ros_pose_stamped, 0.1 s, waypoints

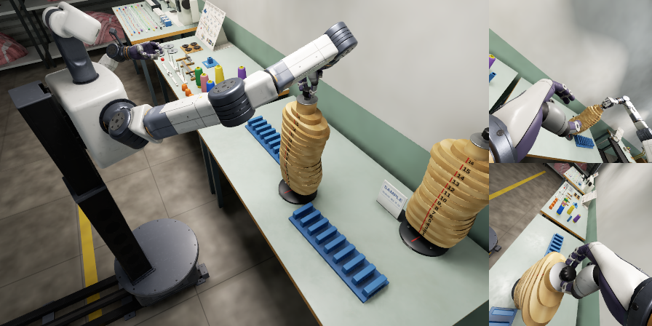R 585 -459 494, 0 1 -100, 37 93 1, 36, tips 15 21 124, 24 72 125, 6 73 125, -10 40 66, -21 39 59. L 395 252 476, 0 -100 1, -100 0 -8, 44, tips 15 -17 125, 23 -76 126, 6 -77 125, -10 -40 66, -21 -39 59. Base. Camera -110 -998 998, 44 58 -69, 76 -65 -6
right_pose: {position: {x: 0.5851, y: -0.4590, z: 0.4941}, orientation: {x: 0.190, y: 0.982, z: 0.005, w: 0.000}}
right_gripper: {position: 0.0360}
right_thumb: {thumb_x: 0.0147, thumb_y: 0.0214, thumb_z: 0.1244}
right_index: {index_x: 0.0240, index_y: 0.0721, index_z: 0.1251}
right_middle: {middle_x: 0.0058, middle_y: 0.0727, middle_z: 0.1253}
right_ring: {ring_x: -0.0099, ring_y: 0.0401, ring_z: 0.0660}
right_little: {little_x: -0.0209, little_y: 0.0389, little_z: 0.0594}
left_pose: {position: {x: 0.3947, y: 0.2518, z: 0.4763}, orientation: {x: 0.476, y: -0.519, z: 0.522, w: 0.481}}
left_gripper: {position: 0.0444}
left_thumb: {thumb_x: 0.0145, thumb_y: -0.0171, thumb_z: 0.1245}
left_index: {index_x: 0.0230, index_y: -0.0765, index_z: 0.1259}
left_middle: {middle_x: 0.0064, middle_y: -0.0766, middle_z: 0.1253}
left_ring: {ring_x: -0.0098, ring_y: -0.0400, ring_z: 0.0657}
left_little: {little_x: -0.0215, little_y: -0.0389, little_z: 0.0594}
base: {forward: 0.0000, left: 0.0000, turn_left: 0.000}

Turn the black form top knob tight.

right_pose: {position: {x: 0.5874, y: -0.4587, z: 0.4937}, orientation: {x: 0.195, y: 0.981, z: 0.004, w: -0.002}}
right_gripper: {position: 0.0260}
right_thumb: {thumb_x: 0.0147, thumb_y: 0.0264, thumb_z: 0.1244}
right_index: {index_x: 0.0240, index_y: 0.0681, index_z: 0.1251}
right_middle: {middle_x: 0.0068, middle_y: 0.0676, middle_z: 0.1253}
right_ring: {ring_x: -0.0100, ring_y: 0.0404, ring_z: 0.0657}
right_little: {little_x: -0.0206, little_y: 0.0389, little_z: 0.0596}
left_pose: {position: {x: 0.3958, y: 0.2522, z: 0.4764}, orientation: {x: 0.473, y: -0.523, z: 0.518, w: 0.485}}
left_gripper: {position: 0.0446}
left_thumb: {thumb_x: 0.0145, thumb_y: -0.0172, thumb_z: 0.1246}
left_index: {index_x: 0.0233, index_y: -0.0762, index_z: 0.1259}
left_middle: {middle_x: 0.0064, middle_y: -0.0768, middle_z: 0.1253}
left_ring: {ring_x: -0.0099, ring_y: -0.0400, ring_z: 0.0658}
left_little: {little_x: -0.0207, little_y: -0.0389, little_z: 0.0586}
base: {forward: 0.0001, left: 0.0000, turn_left: 0.000}
